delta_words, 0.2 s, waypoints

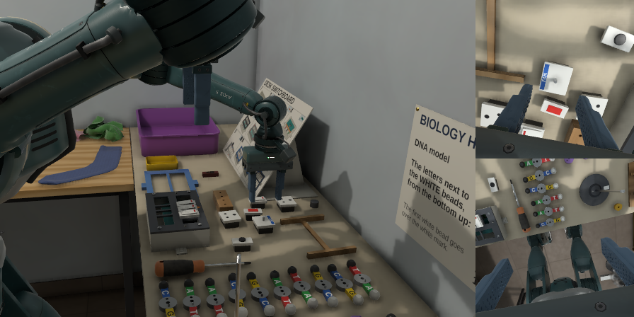R -58 173 681, 0 100 0, 24 0 -97, 110. L 83 469 1001, 0 100 0, -97 0 -24, 55. Base. Camera 562, 1 35 94, 100 -4 0

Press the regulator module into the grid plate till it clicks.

R right 0 L down 1 away 1 tipaway 0 B500500500
